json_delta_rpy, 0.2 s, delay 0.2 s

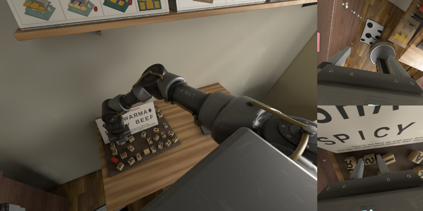R 548 -91 32, 12 -1 -99, -9 -100 0, 38. L 399 346 204, 0 0 -100, 0 -100 0, 110. Base. Head -35 47. Camera 116 -45 744, 56 -39 -73, -57 -82 0

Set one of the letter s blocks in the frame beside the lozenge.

{"right": {"position": {"x": -0.1, "y": 0.1, "z": 3.2}, "grip": 0.19}}
